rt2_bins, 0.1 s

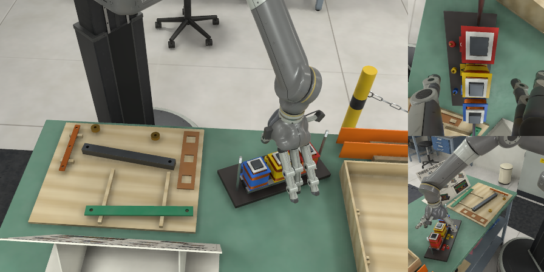R 736 -62 890, 1 0 -100, 91 -42 1, 152, tips 0 -92 176, 30 124 158, 0 91 178, -30 124 157. Base. Camera 1080 -723 1795, -46 48 -75, 72 70 1

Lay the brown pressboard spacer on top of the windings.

0 127 127 133 128 128 128 0 128 130 128 128 128 128 128 126 128 128 128 128 128 128 128
